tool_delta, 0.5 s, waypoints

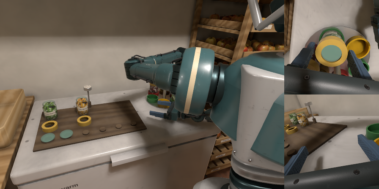R 95 459 761, -91 10 41, 41 0 91, 108. L 222 415 891, 1 100 1, -89 2 -45, 70. Base. Camera 506, 2 45 89, 100 -5 0

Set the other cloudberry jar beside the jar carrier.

R500500500500500500500 L500502481499500500502 B499500500
